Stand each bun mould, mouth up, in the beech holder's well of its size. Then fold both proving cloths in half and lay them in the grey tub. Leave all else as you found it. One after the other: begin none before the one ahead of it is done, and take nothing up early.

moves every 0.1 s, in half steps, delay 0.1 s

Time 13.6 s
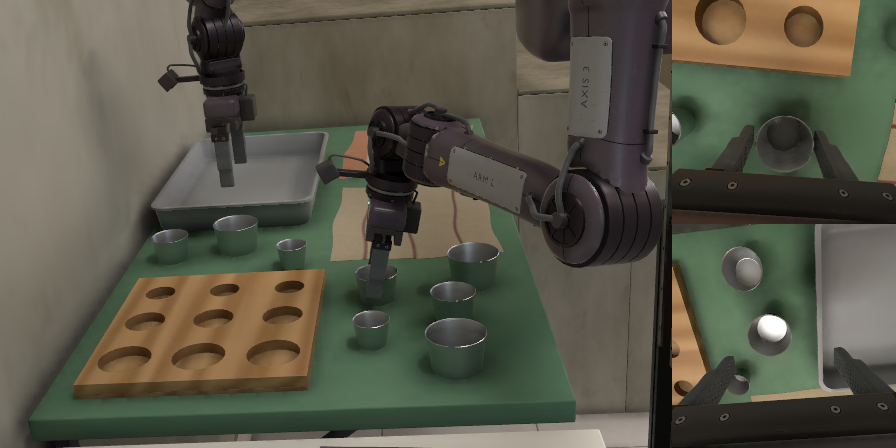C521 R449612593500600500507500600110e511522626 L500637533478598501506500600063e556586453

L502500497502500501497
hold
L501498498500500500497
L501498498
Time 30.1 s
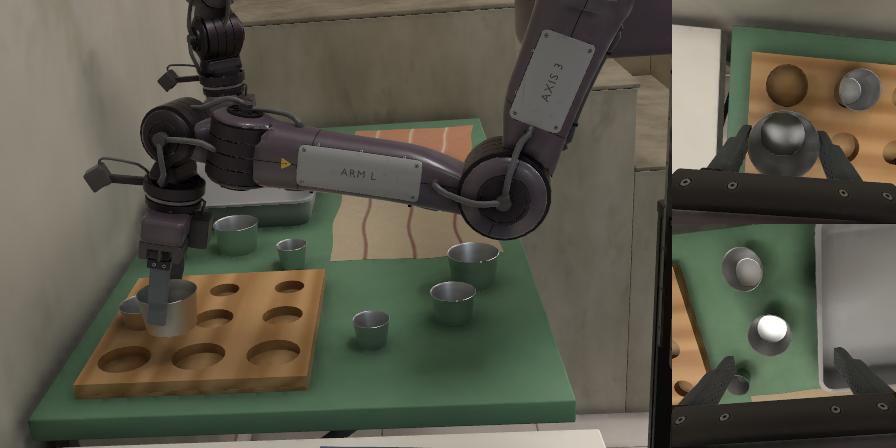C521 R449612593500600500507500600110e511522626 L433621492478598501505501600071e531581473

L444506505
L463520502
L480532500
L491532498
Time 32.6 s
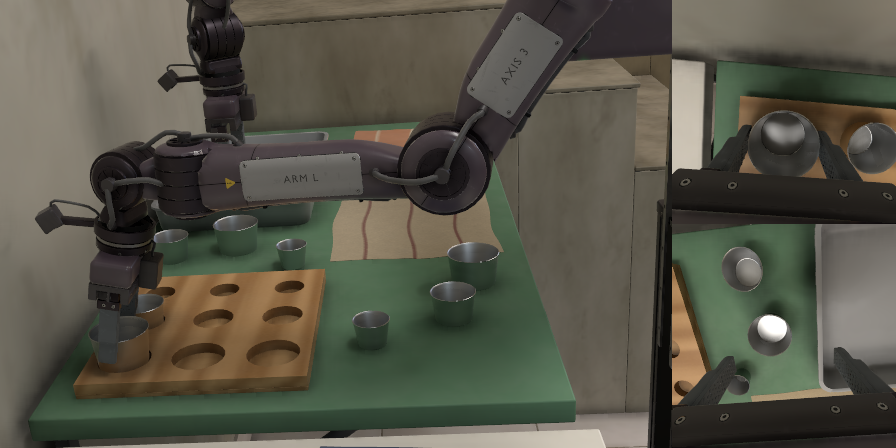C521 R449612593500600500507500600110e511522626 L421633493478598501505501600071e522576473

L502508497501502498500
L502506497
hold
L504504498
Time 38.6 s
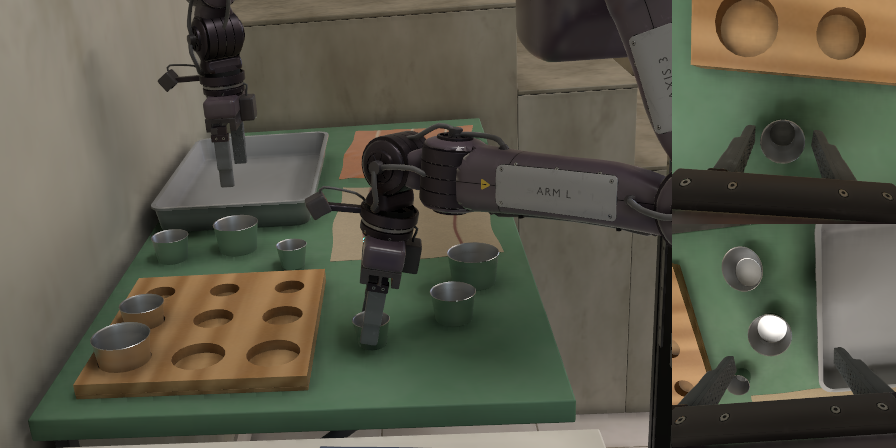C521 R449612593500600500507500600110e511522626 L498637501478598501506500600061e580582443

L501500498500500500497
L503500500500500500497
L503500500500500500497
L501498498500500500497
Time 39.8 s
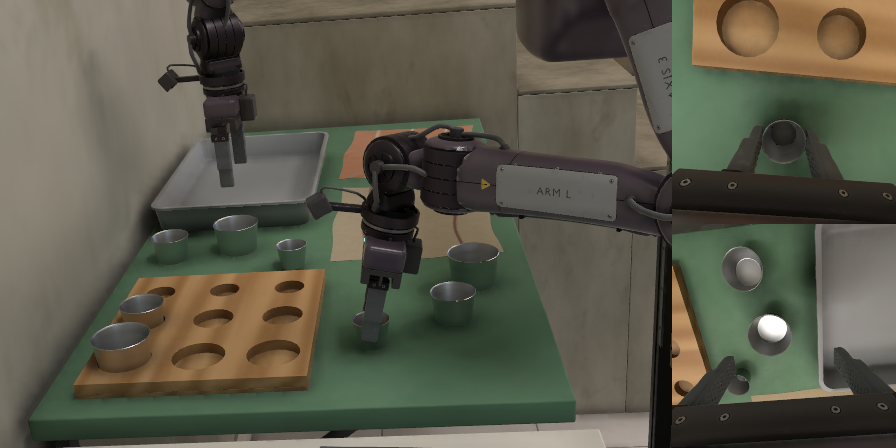C521 R449612593500600500507500600110e511522626 L498637501478597501506500600046e580581442

L502500501500500500497
hold
L501500498500500500497
hold
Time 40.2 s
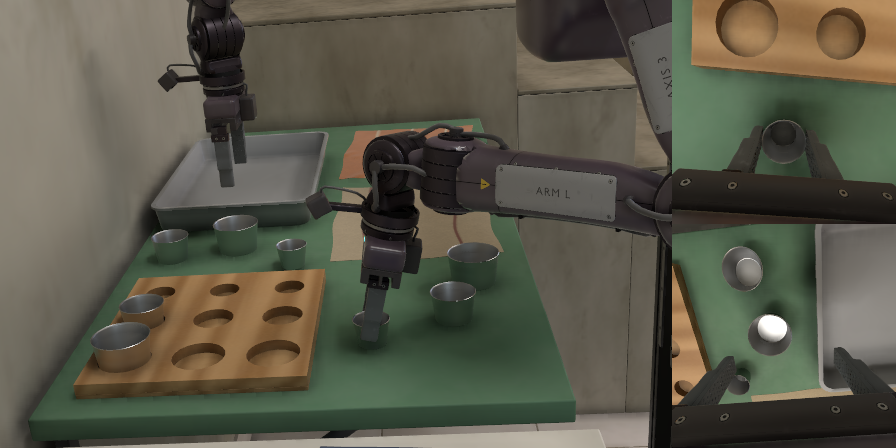C521 R449612593500600500507500600110e511522626 L498637501478597501506500600046e580582442

hold
L503490500
L503480500
L501466498
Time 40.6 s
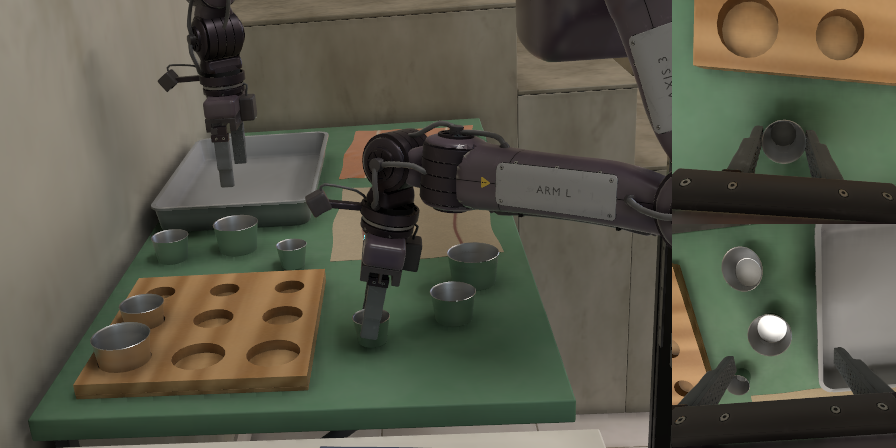C521 R449612593500600500507500600110e511522626 L498636501478597501506500600046e580582442

L500456500
L491446508
L477442517
L455460533
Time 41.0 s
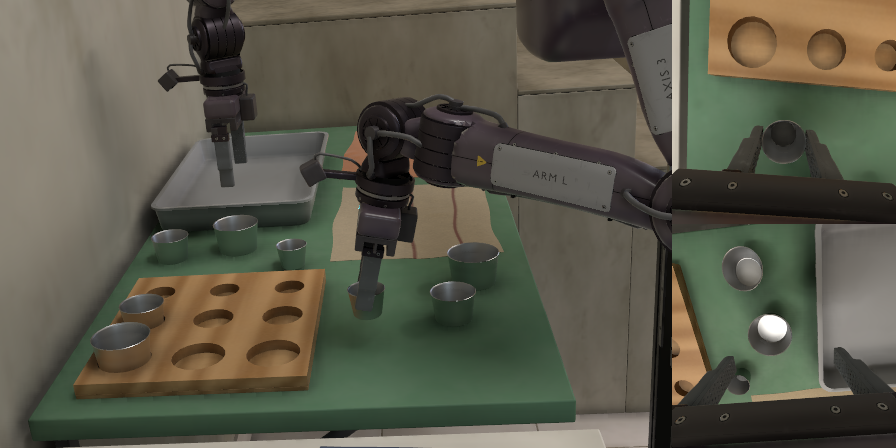C521 R449612593500600500507500600110e511522626 L495624503478597501506500600046e578583446

L437484547
L429496554
L429496554
L429496554
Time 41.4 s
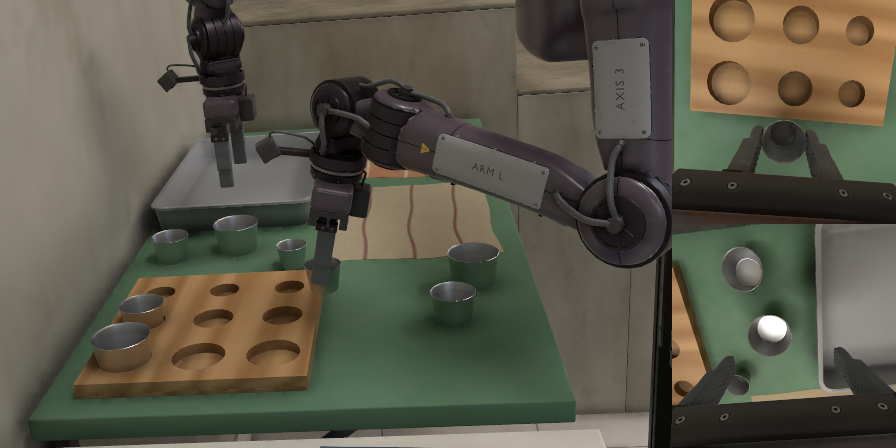C521 R449613593500600500507500600110e511522626 L480622514478598500505501600046e561588458

L429496554503500500500
L430496552
L430496552
L432496549
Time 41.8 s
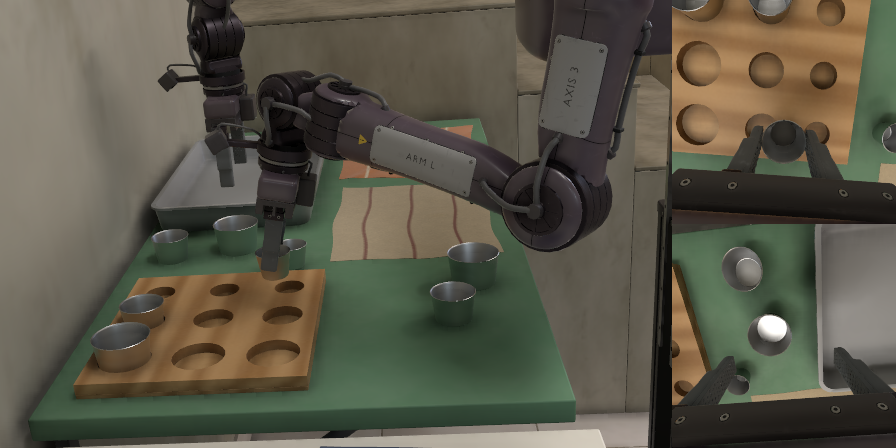C521 R449612593500600500507500600110e511522626 L463622527479598501505500600046e546586471

L438496546
L444500540
L452506537
L466518525
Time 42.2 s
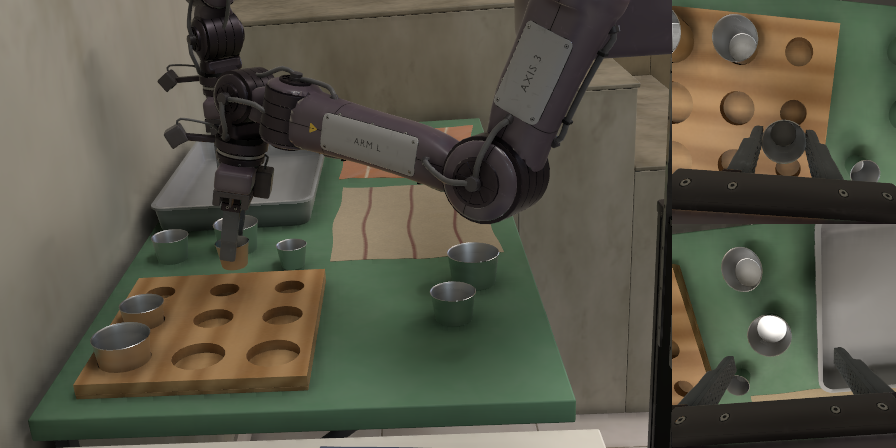C521 R449612593500600500507500600110e511522626 L450622536479598501505500600046e534581481

L480530513
L493534502
L500528500
L503520500
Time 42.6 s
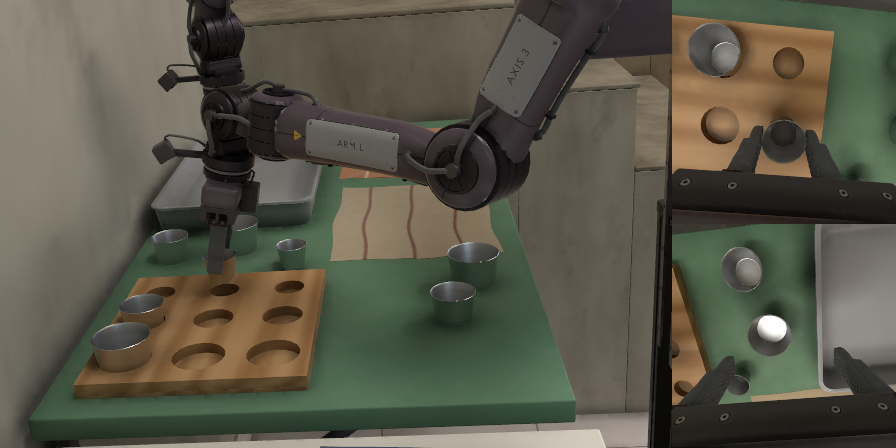C521 R449612593500600500507500600110e511522626 L447629539479598502506500600046e532580483

L502514497
L502506497
hold
hold
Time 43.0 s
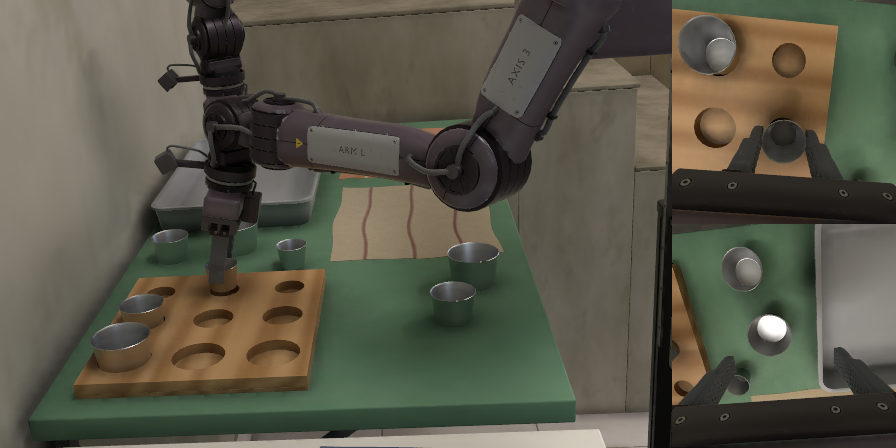C521 R449612593500600500507500600110e511522626 L447631539478598502506500600046e532580483

L501500498
L501504498
L501506498
L502508497
L502508497
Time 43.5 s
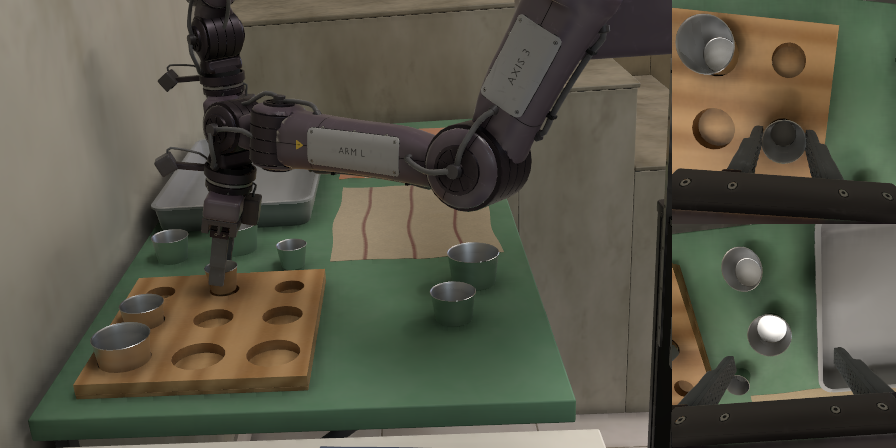C521 R449612593500600500507500600110e511522626 L447633539478598502506500600046e532580483

L502510497
L501508498
L502508497499500502500
L502508497
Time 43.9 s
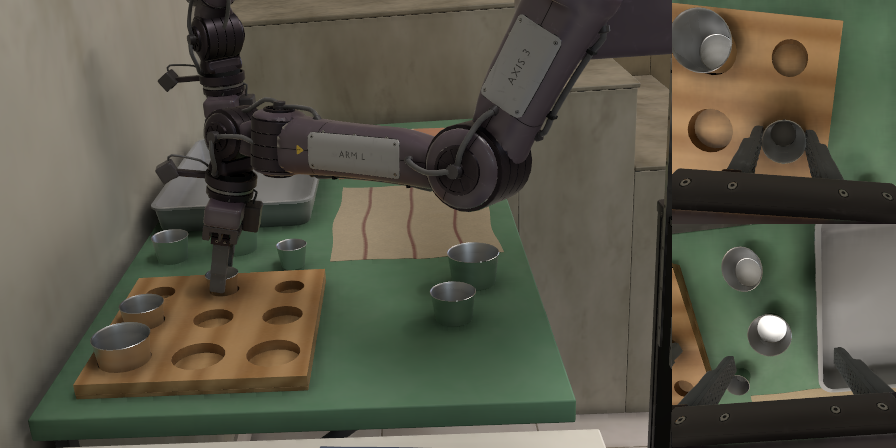C521 R449612593500600500507500600110e511522626 L447635538478598502506500600046e532580482

L502506497
L501504498
hold
L501498498
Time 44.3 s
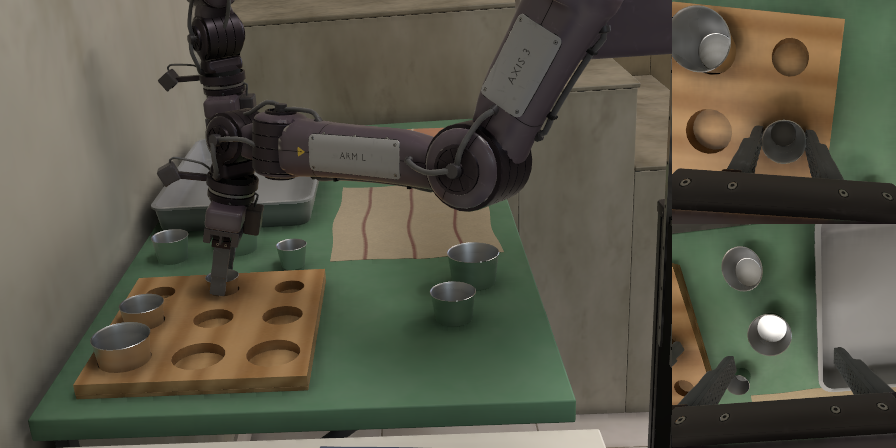C521 R449612593500600500507500600110e511522626 L447636538478597501506500600046e532580482

hold
hold
hold
hold
hold
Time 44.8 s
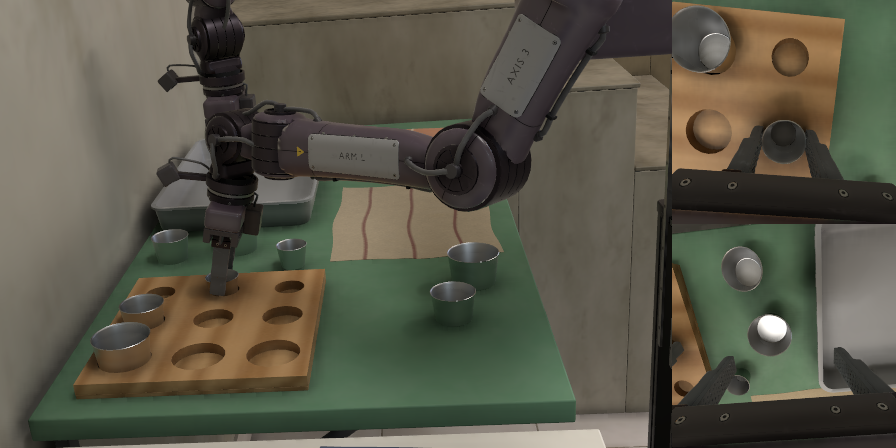C521 R449612593500600500507500600110e511522626 L447636538478598501506500600046e532580482

L502500497500500500517
hold
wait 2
L503498500
hold
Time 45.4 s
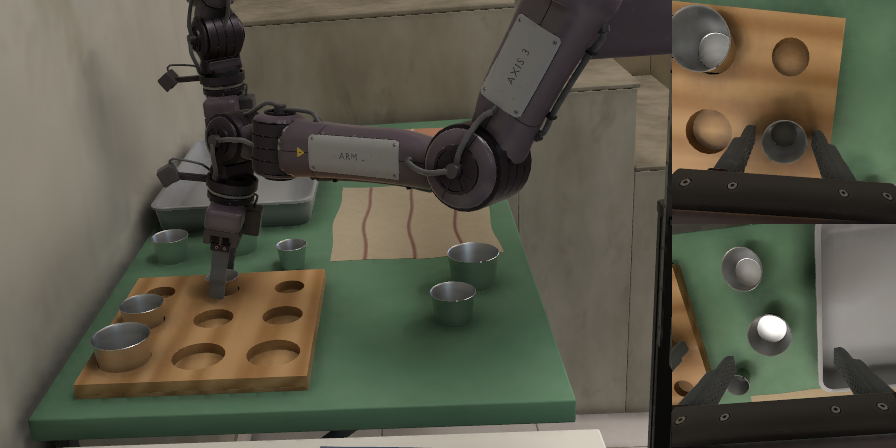C521 R449612593500600500507500600110e511522626 L447636538478598501506500600063e532580482

hold
L501488498
L501478498
L502468497
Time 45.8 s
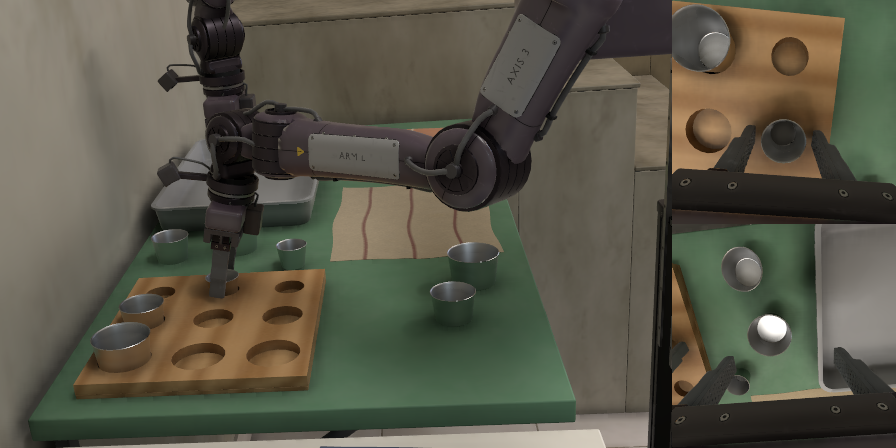C521 R449612593500600500507500600110e511522626 L447635539478598501506500600063e532580482

L505458496
L517450498
L534448498500500500505
L558466499
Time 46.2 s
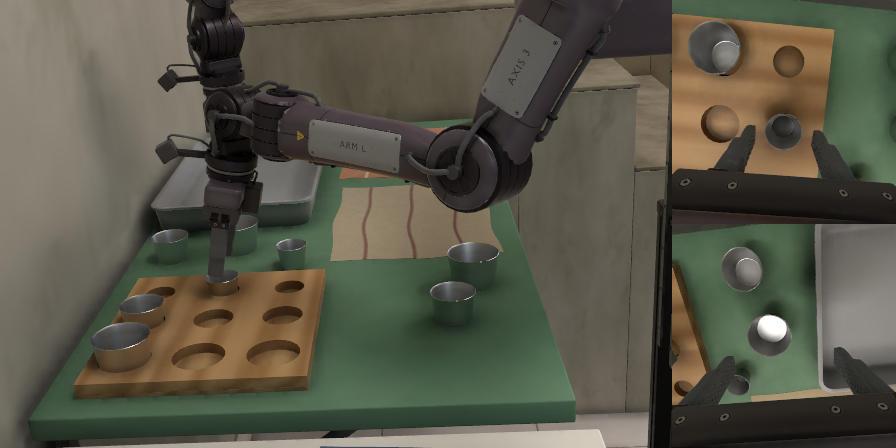C521 R449612593500600500507500600110e511522626 L449625539478598501506500600063e533581481

L581486499500500500509
L591498499
L593500500501500498504
L590500501
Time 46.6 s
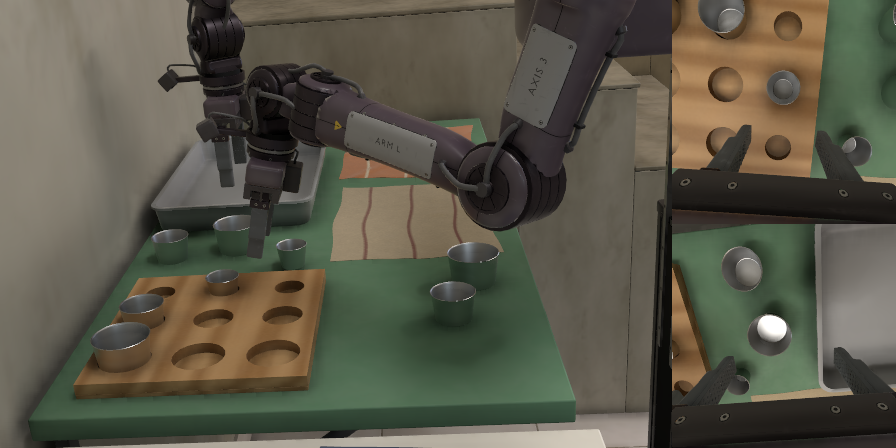C521 R449612593500600500507500600110e511522626 L467622539478597501506500600076e543585473

L590500501500500500504
L590500501
L591500499500500500504
L593500500
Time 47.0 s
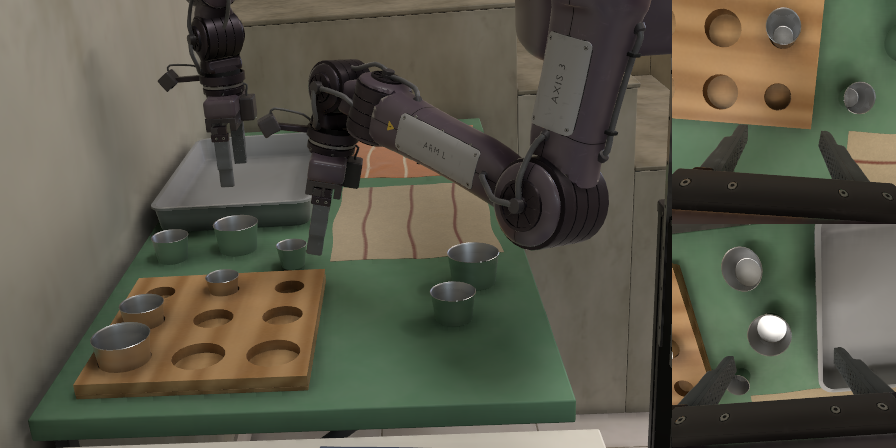C521 R449612593500600500507500600110e511522626 L487622539477597502506500600084e549587463

L590500501501500498503
L590500501
L592500502498500499504
L590498501
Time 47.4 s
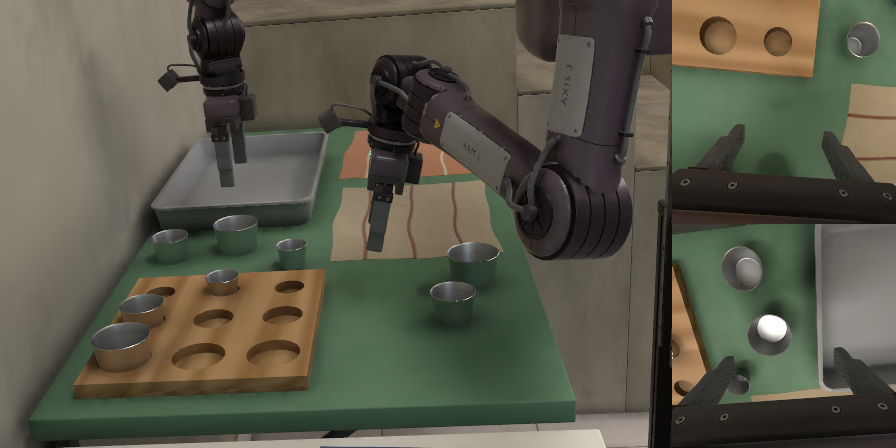C521 R449612593500600500507500600110e511522626 L507622540478597502506499600091e550586455

L588498499500500500504
L586500500
L578504499501500498500
L563516500
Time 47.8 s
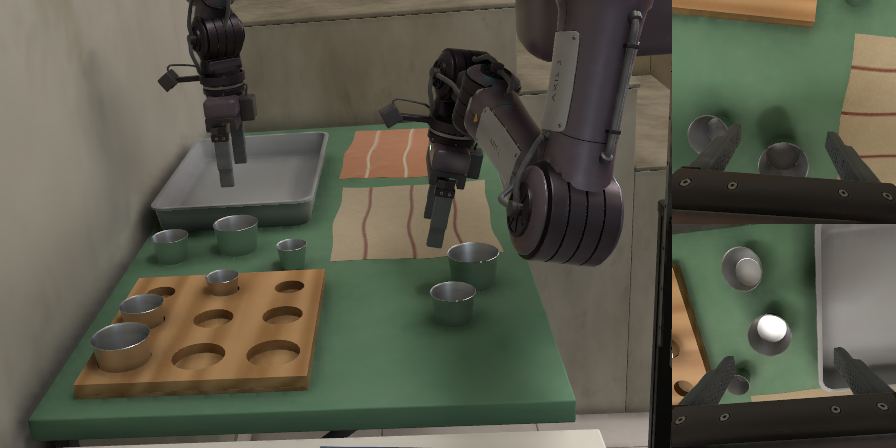C521 R449612593500600500507500600110e511522626 L526622540477597501505500600095e546584450

L546530499
L526540499
L510542500
L503538500
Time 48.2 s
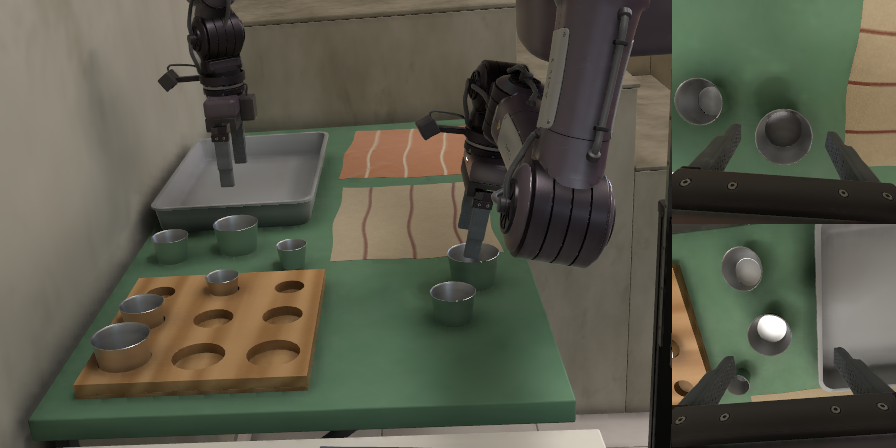C521 R449612593500600500507500600110e511522626 L534629540478598501505500600095e545583449

L502530497
L502520497
L503514500
L503506500
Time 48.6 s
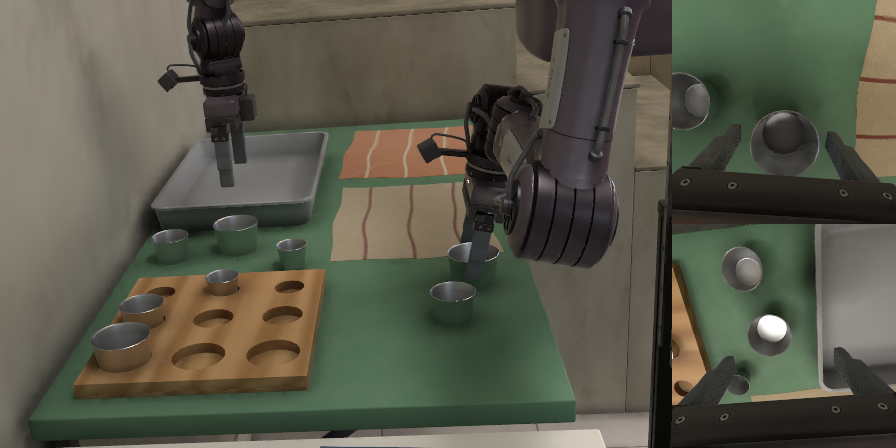C521 R449612593500600500507500600110e511522626 L534636540478598501505500600095e546584449

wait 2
L501500498500500500497
hold
L501498498
hold
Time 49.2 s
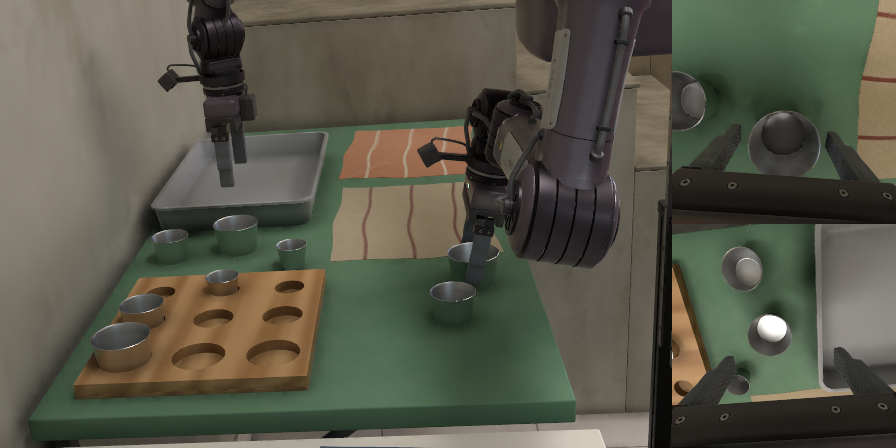C521 R449612593500600500507500600110e511522626 L534636540478598502505500600092e546584449

L501498498500500500497
hold
L504500498500500500497
hold
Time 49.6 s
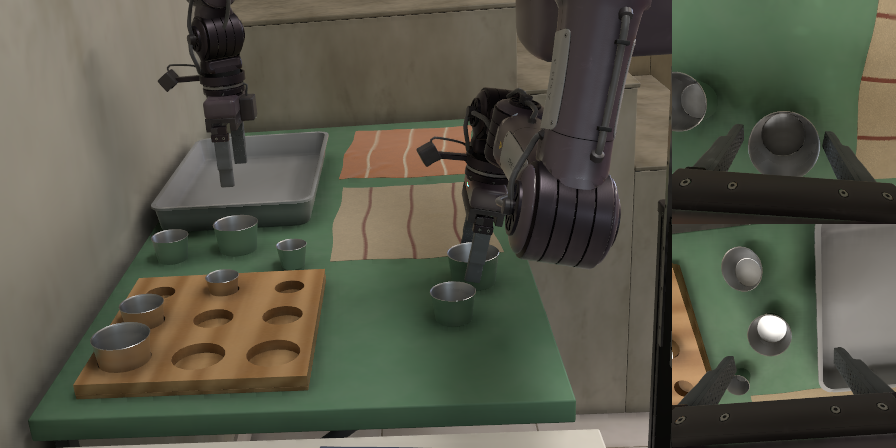C521 R449612593500600500507500600110e511522626 L534636540479598501505500600086e546584449

L501500498502500501497
hold
L501498498500500500497
hold
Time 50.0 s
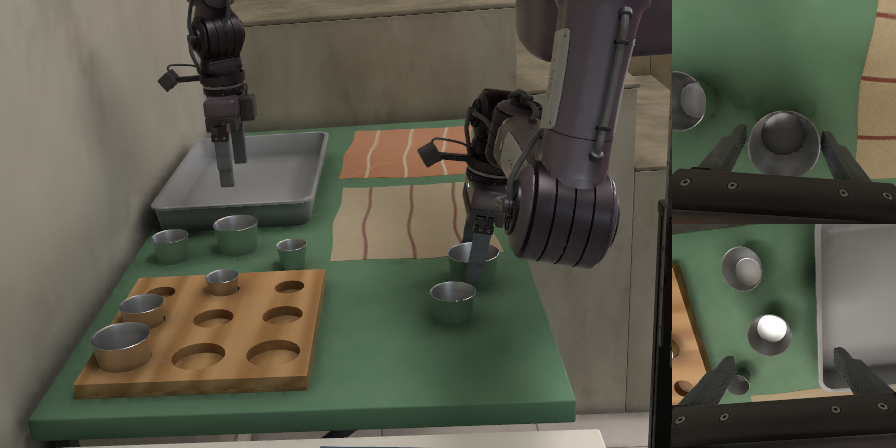C521 R449612593500600500507500600110e511522626 L534636540478598502505499600080e546584449

L501500498500500500497
L502500497
L502498497500500500497
hold
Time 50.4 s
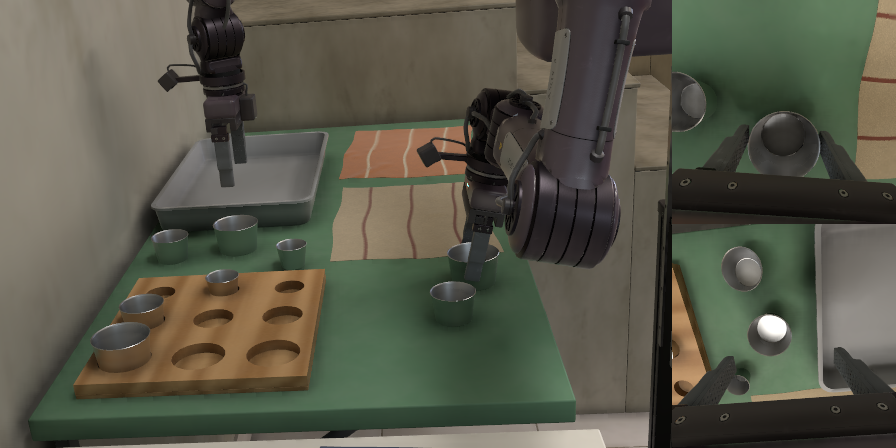C521 R449612593500600500507500600110e511522626 L534636540478598502505500600077e546584449

L503500500500500500497
L503500500
L501498498500500500497
L501498498
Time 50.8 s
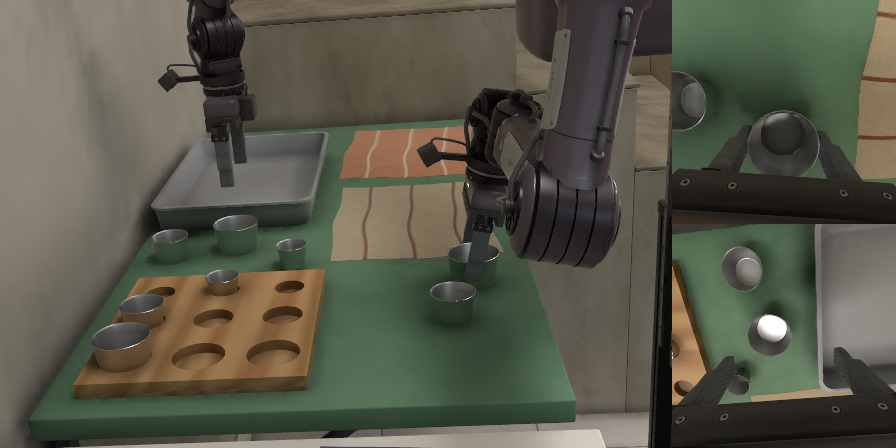C521 R449612593500600500507500600110e511522626 L534636540479598501505500600070e546584449

L501500498502500501497
hold
L502498497500500500497
hold
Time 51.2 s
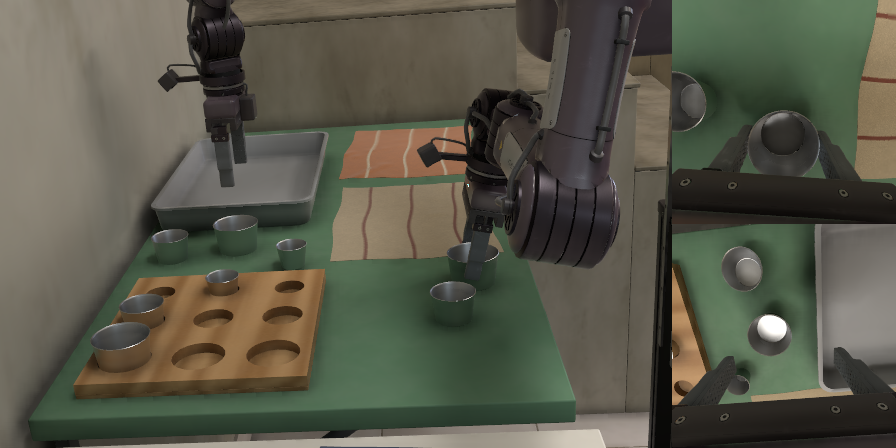C521 R449612593500600500507500600110e511522626 L534636540478598502505499600070e546584449

hold
hold
L503490500
L503480500
L501468498
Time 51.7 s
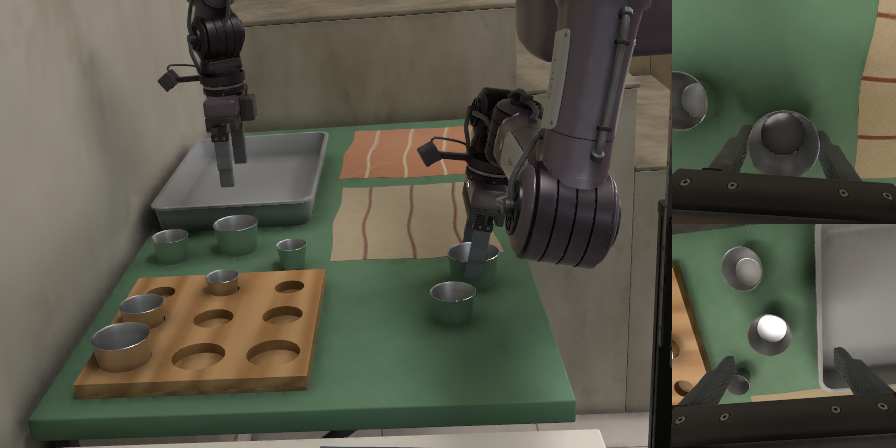C521 R449612593500600500507500600110e511522626 L534635540478598502505500600070e546584449

L500456497
L490446493
L478442486
L453462472
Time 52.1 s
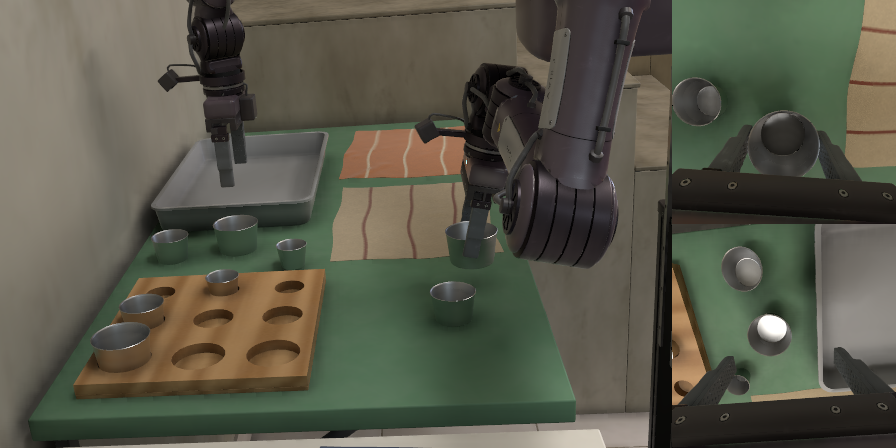C521 R449612593500600500507500600110e511522626 L533626540478598502506499600070e546583449

L432484461
L424496455
L423496456
L421498455499500502500
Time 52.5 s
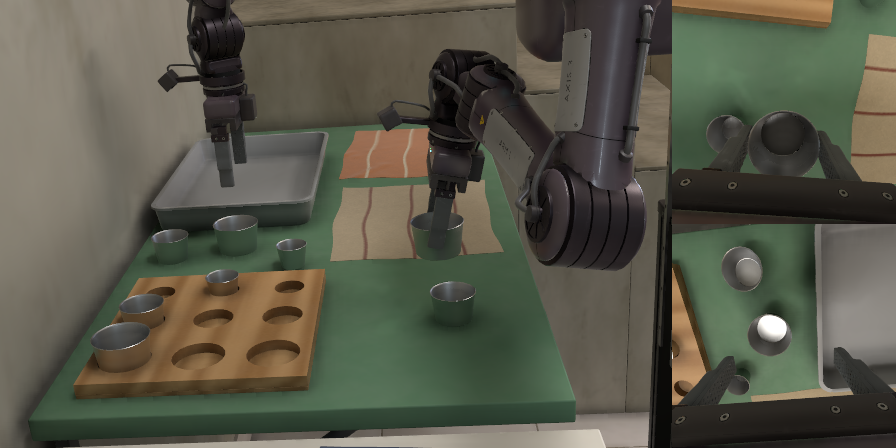C521 R449612593500600500507500600110e511522626 L517621531479598502505499600070e554584444

L421498455
L421498455
L423498456
L421498458
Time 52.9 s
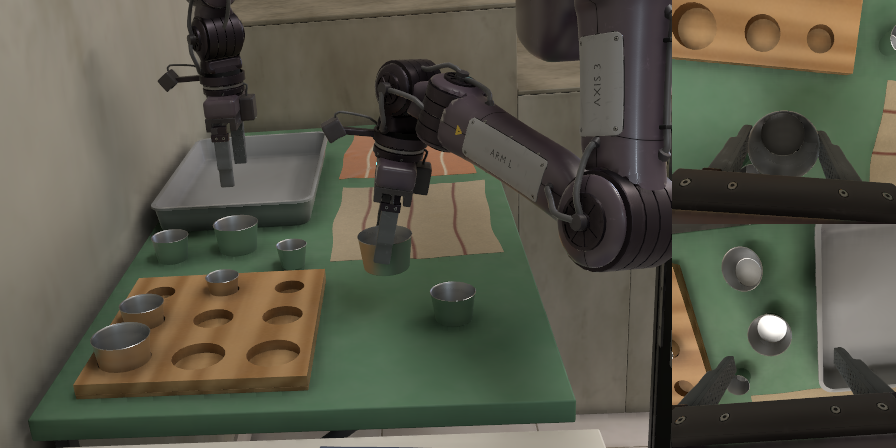C521 R449612593500600500507500600110e511522626 L501621523479598502506500600070e560585446

L420498457
L420498457
L423496456
L423496456
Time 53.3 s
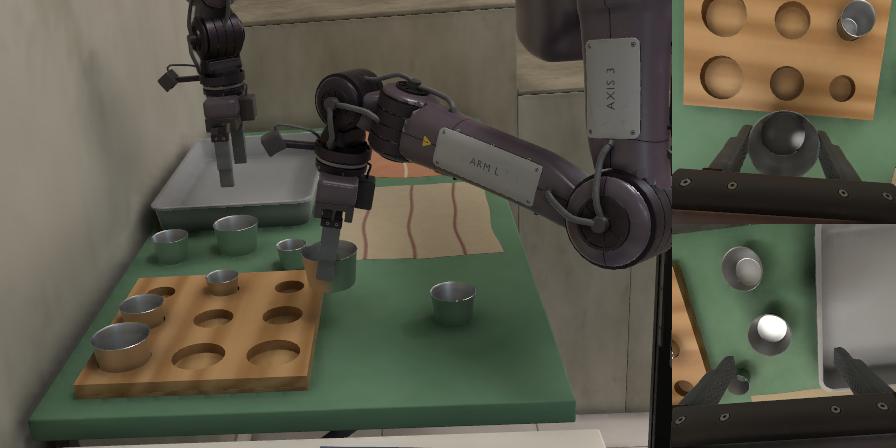C521 R449612593500600500507500600110e511522626 L483621513479598502505500600070e563587455

L423496456
L421496458499500502500
L421498458
L426498459
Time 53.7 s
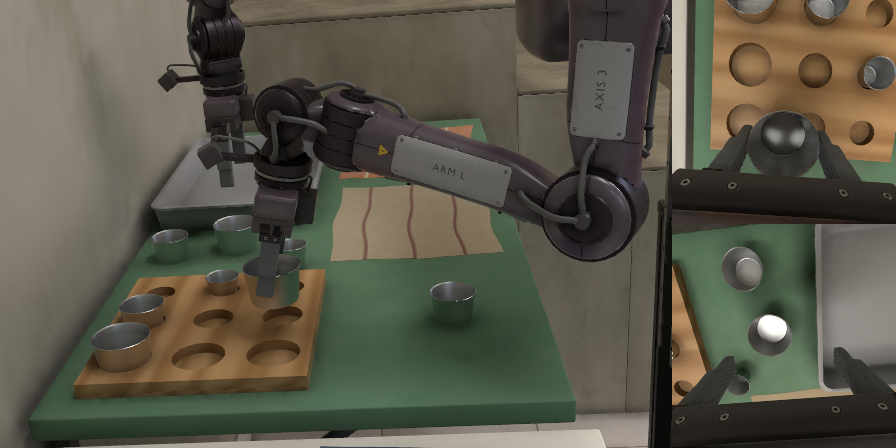C521 R449612593500600500507500600110e511522626 L463620502479598501506500600070e554588466

L432496461
L439500464
L449506468
L466518479
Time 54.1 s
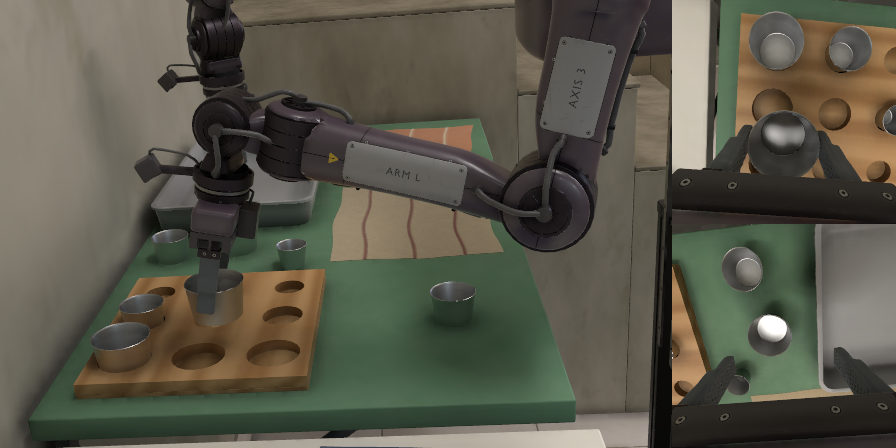C521 R449612593500600500507500600110e511522626 L448621494479598501506500600070e545586470

L480530487
L493534492
L500528497
L503520500
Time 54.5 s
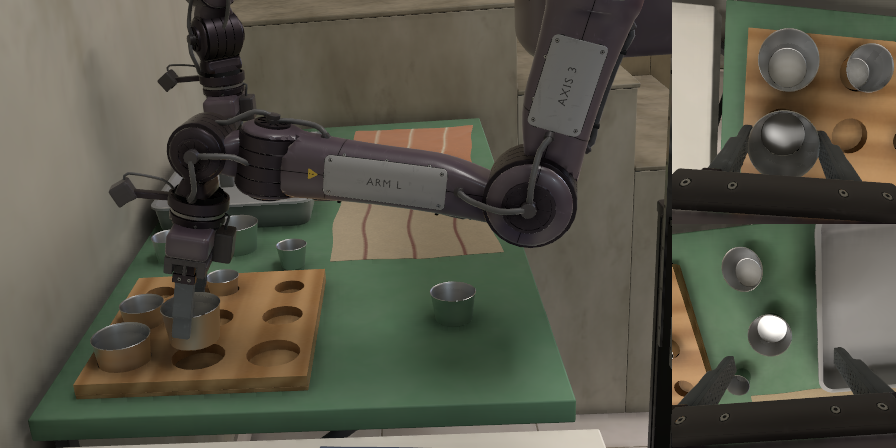C521 R449612593500600500507500600110e511522626 L444627492479598501506500600070e544586471

L503514500
hold
hold
hold
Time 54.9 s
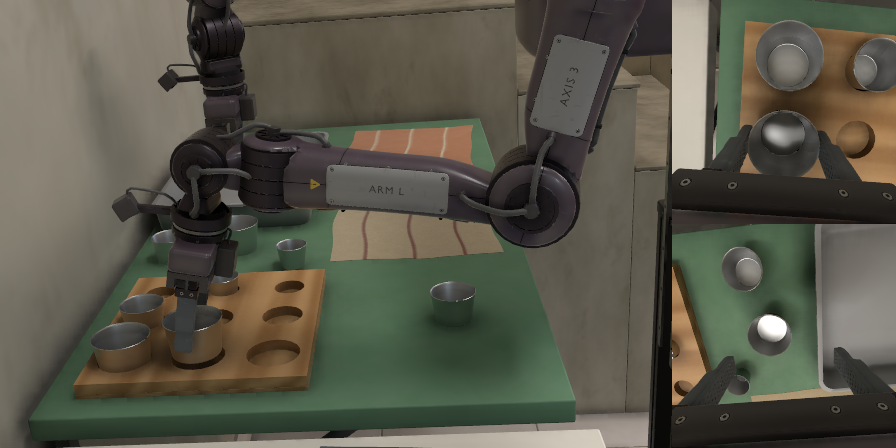C521 R449612593500600500507500600110e511522626 L444630492478598501506500600070e544586471

L502500497
L502504497
L501508498
L501508498
L501508498
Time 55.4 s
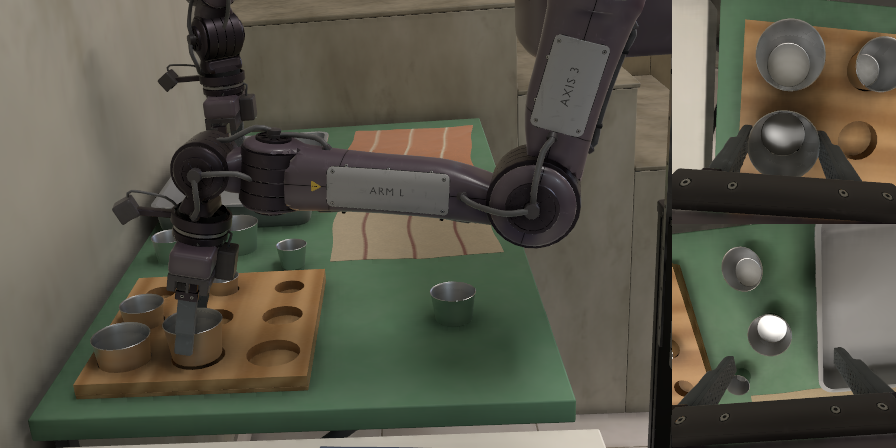C521 R449612593500600500507500600110e511522626 L444632492478598501506500600070e544586471

L503510500
L503510500
L502510497
L502508497
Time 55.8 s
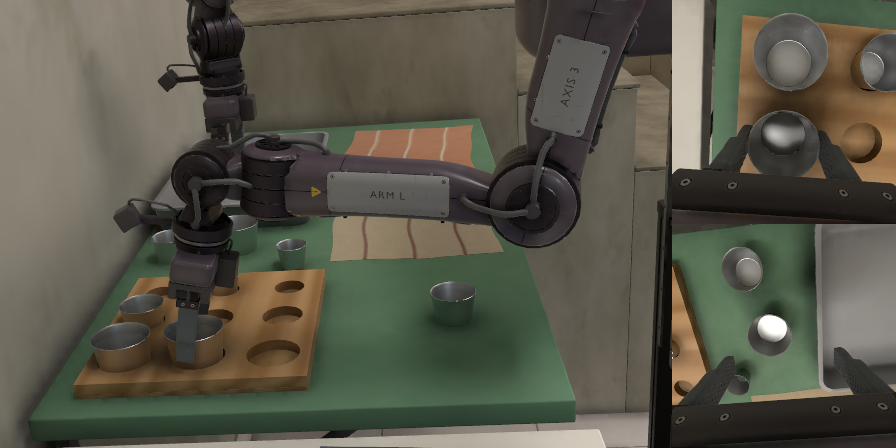C521 R449612593500600500507500600110e511522626 L444634492478598501506500600070e545586471

L503506500
L503504500
hold
hold
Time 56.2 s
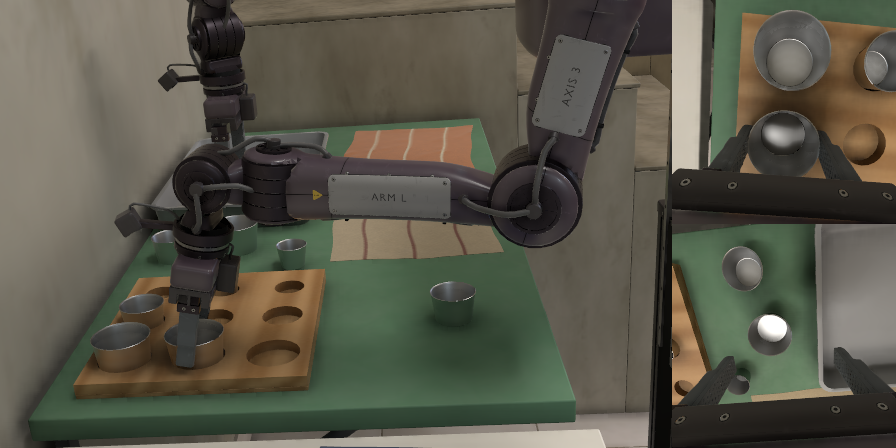C521 R449612593500600500507500600110e511522626 L444635492478598501506500600070e545586471

L501498498
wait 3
L501500498500500500518
hold
hold
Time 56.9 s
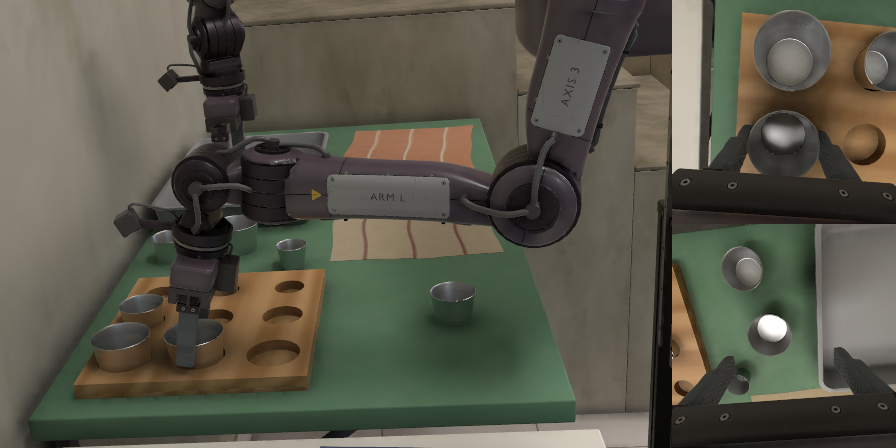C521 R449612593500600500507500600110e511522626 L444635492479598501506500600070e544586471

hold
hold
hold
hold
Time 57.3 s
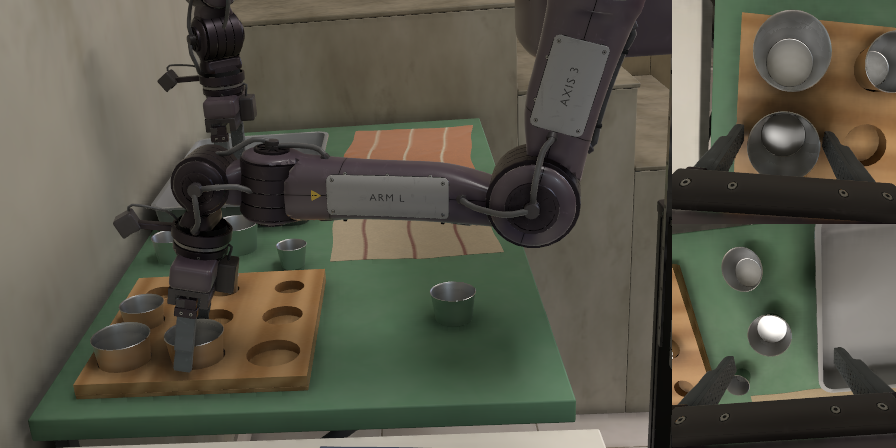C521 R449612593500600500507500600110e511522626 L444635492479598501506500600088e544586471

hold
L503492500
L503484500502500501500
L503468500
L507456500
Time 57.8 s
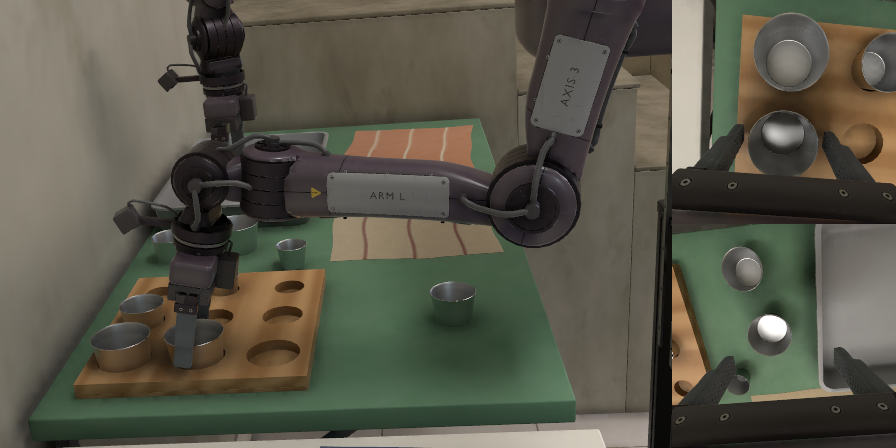C521 R449612593500600500507500600110e511522626 L444633492478598502506500600088e545586471

L525452504
L547456511
L571472516
L585492520
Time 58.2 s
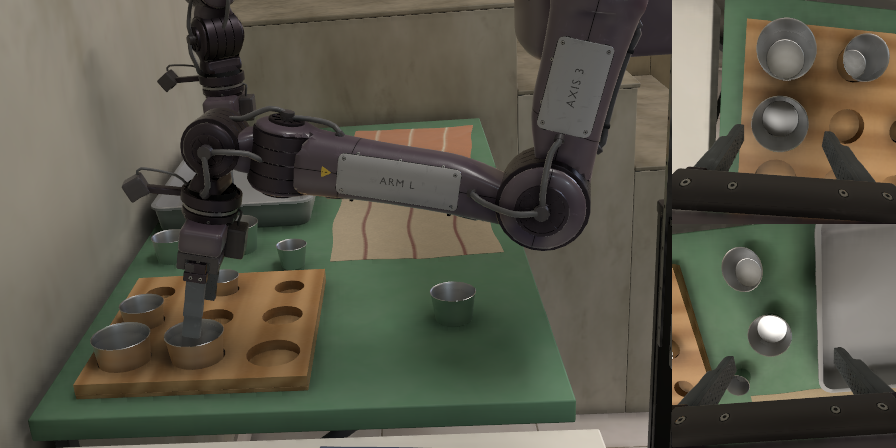C521 R449612593500600500507500600110e511522626 L451623494478597502506500600088e551587468

L591500522
L592500525
L592500525
L590500523500500500500
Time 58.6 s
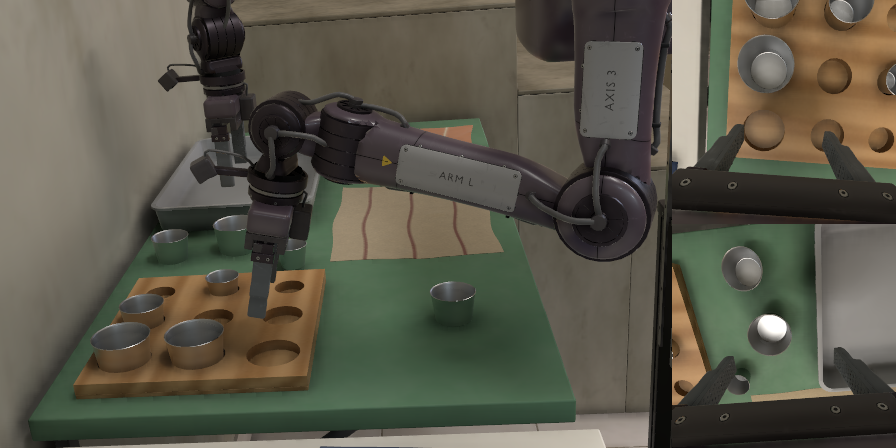C521 R449612593500600500507500600110e511522626 L469623498478597501506500600088e562588462

L591502522
L591502522500500500497
L591500522
L592498525
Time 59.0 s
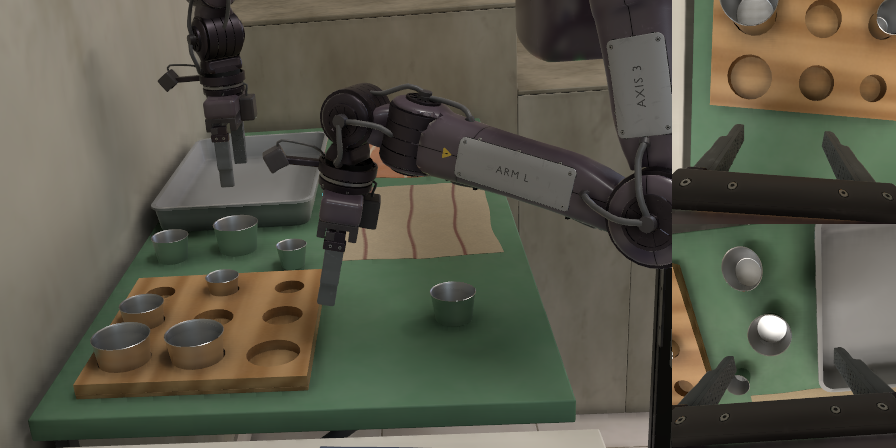C521 R449612593500600500507500600110e511522626 L491623504477597501505500600088e573584444

L591498526
L589500525
L586500523
L580502521
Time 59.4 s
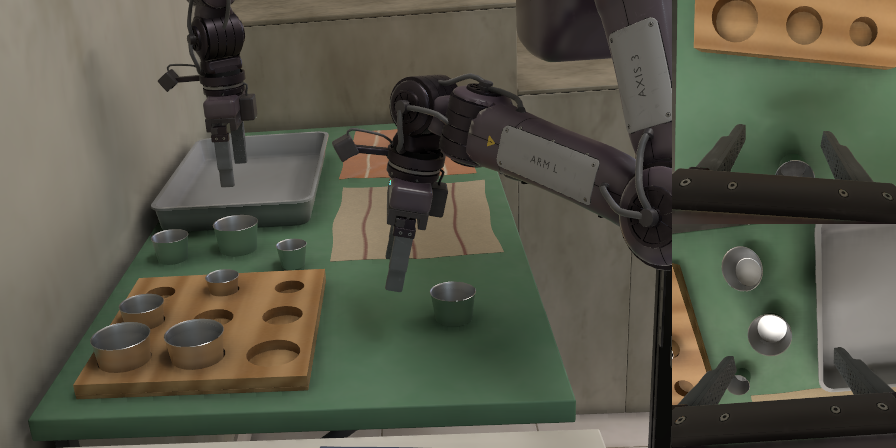C521 R449612593500600500507500600110e511522626 L511623510477597501505500600085e566577429

L565518517
L546534515
L526542509
L510544503
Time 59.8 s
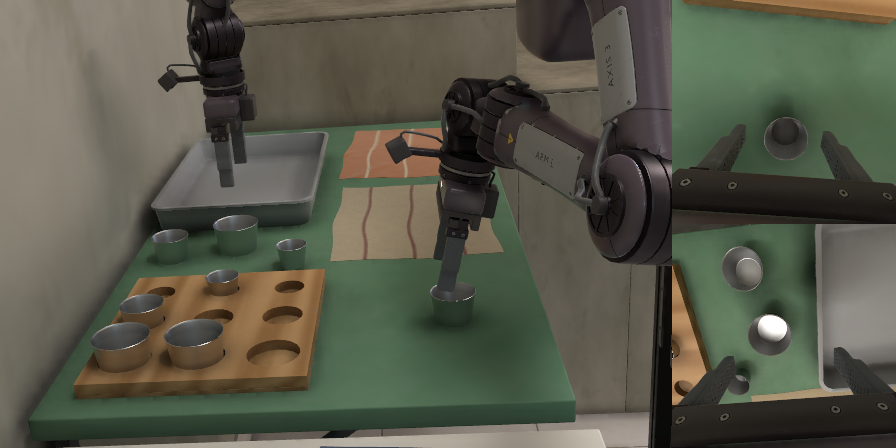C521 R449612593500600500507500600110e511522626 L524628513477597501505500600085e558574425

L504540501
L502532501
L504524501
L503516500
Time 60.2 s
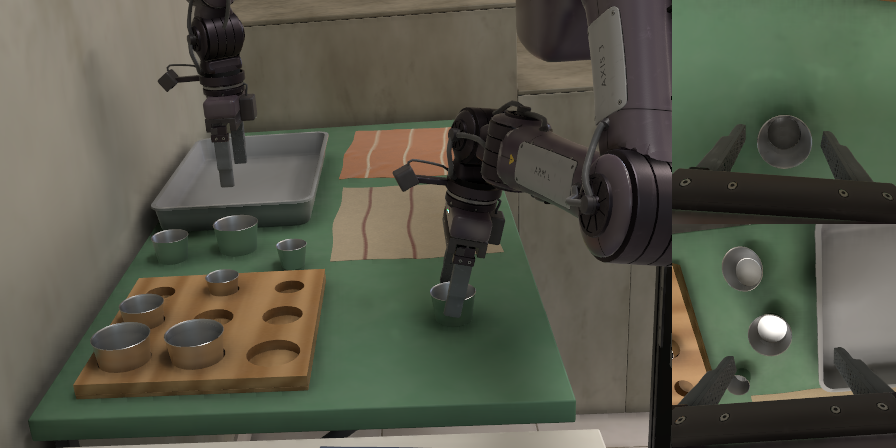C521 R449612593500600500507500600110e511522626 L524636513477597501505500600085e558574425

hold
hold
L503500500
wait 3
L503498500500500500497
hold
hold
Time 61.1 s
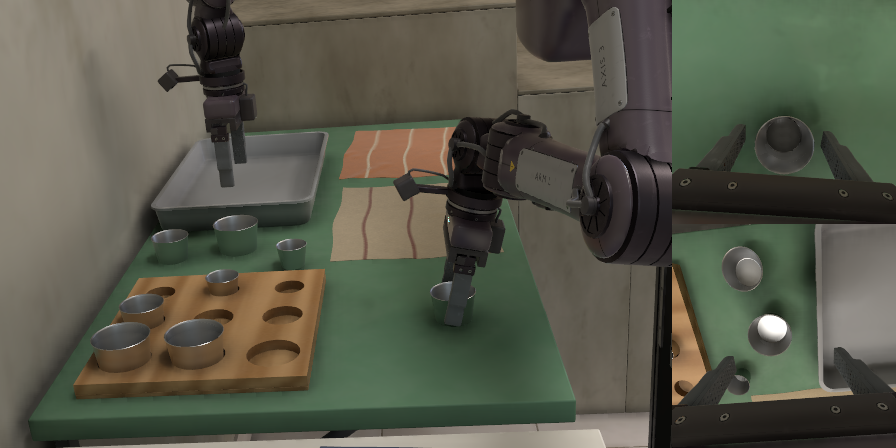C521 R449612593500600500507500600110e511522626 L524638513478597501505500600085e558574426

hold
hold
L503500500500500500497
hold
L503500500500500500497
